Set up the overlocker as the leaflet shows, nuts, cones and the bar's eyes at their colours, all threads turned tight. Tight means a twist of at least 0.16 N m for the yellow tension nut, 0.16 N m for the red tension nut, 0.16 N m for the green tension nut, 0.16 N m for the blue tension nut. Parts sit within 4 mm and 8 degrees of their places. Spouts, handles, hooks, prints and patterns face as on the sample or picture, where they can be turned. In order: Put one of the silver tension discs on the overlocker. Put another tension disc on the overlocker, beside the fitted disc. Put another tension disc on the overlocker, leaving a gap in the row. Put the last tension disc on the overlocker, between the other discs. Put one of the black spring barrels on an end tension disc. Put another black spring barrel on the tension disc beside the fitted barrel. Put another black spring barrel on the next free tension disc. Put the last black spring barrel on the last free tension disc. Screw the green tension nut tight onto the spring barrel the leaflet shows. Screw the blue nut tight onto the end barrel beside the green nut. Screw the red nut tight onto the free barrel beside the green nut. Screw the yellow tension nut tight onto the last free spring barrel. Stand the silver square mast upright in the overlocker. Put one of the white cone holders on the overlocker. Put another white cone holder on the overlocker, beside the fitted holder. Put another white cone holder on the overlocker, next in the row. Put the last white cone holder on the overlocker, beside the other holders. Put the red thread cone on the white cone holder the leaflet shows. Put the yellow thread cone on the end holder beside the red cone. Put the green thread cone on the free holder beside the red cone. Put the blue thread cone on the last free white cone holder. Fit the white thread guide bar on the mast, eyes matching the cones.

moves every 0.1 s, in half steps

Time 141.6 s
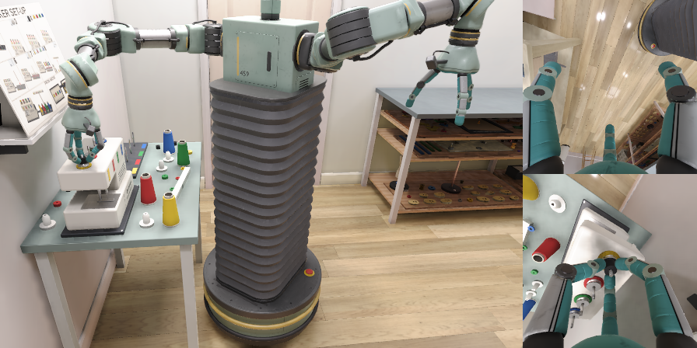C528 R377617489486599498402486487018t500484646i515509646m485509647e379546559 L615567470500600500415500552142t500582647i571459647m429459647e549524457

Rt500496500i504502500m497502500
R499498504i502501500
Rt500497500i502501500m497502500
Rm498501500
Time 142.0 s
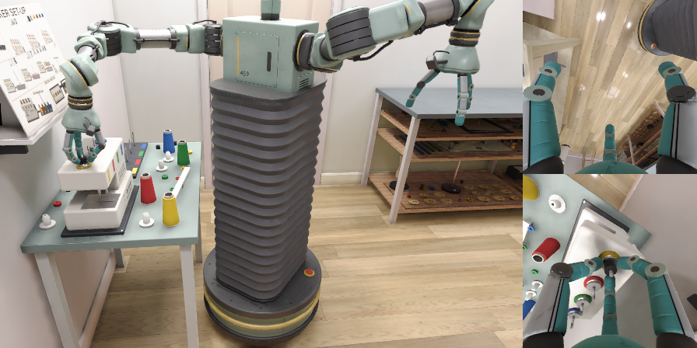C528 R377617489486599498402486487025t500480646i518510646m482511647e379546559 L615567470500600500415500552142t500582647i571459647m429459647e549524456

Rt500498501
hold
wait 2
R500478502t500498500i502501501m499501500
R499458504
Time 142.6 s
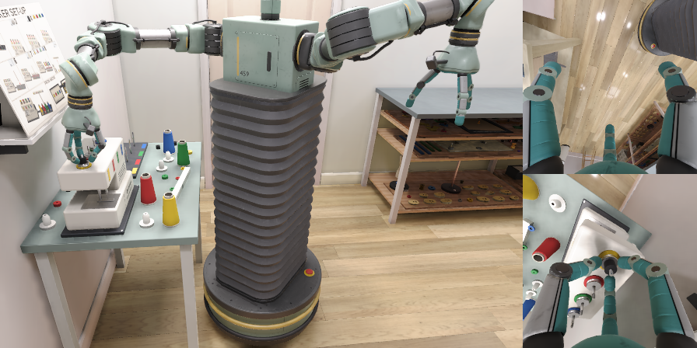C528 R377616489486599498402486487029t500477647i519511646m481511647e379546560 L615567470500600500415500552142t500582647i571459647m429459647e549524456

R499442510498502502500
R497438522497502504500
R493444549497504506500
R484454581497504510500
